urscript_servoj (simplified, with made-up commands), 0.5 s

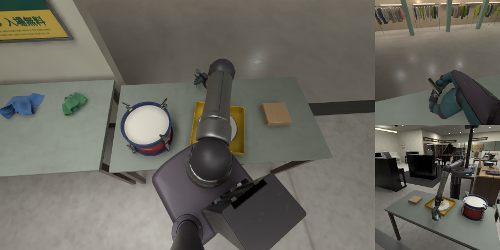R joints 44 94 5 53 -50 -20 81, 644 -380 94, 52 33 -79, 52 -86 -2, 31, tips 16 23 124, 24 69 125, 6 69 125, -11 42 56, -22 42 51. Torso joints 874. Base. Head -33 63. Camera -4 117 1019, 37 -24 -90, -54 -84 0
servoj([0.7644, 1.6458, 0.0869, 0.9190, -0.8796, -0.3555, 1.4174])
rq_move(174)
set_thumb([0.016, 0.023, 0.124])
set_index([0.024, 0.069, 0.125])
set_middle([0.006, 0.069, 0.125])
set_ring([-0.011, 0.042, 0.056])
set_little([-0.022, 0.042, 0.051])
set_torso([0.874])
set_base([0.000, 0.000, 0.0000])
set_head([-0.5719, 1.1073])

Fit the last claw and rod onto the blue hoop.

servoj([0.7965, 1.4119, 0.1043, 1.2313, -1.3078, -0.5349, 1.5282])
rq_move(213)
set_thumb([0.016, 0.041, 0.120])
set_index([0.023, 0.060, 0.123])
set_middle([0.006, 0.061, 0.122])
set_ring([-0.011, 0.043, 0.056])
set_little([-0.021, 0.041, 0.051])
